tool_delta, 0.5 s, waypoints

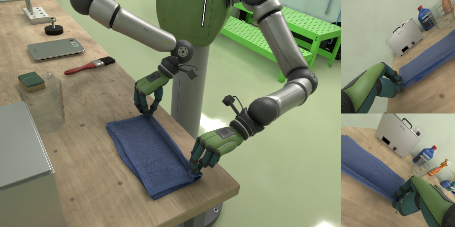R -49 577 819, -11 99 -5, -87 -12 -48, 0, tips 16 32 124, 22 48 125, 5 47 125, -12 47 122, -28 49 109. L 96 575 580, -38 90 -22, 78 44 44, 0, tips 16 -38 125, 25 -52 126, 5 -51 125, -10 -43 56, -22 -42 51. Camera 1511, 3 58 82, 100 -5 0

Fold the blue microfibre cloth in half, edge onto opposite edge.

R500489504479500500499t501516495i498489495m500495497r500500500 L499511501484500500500t501480491i497511496m500509495r500500500l500500500
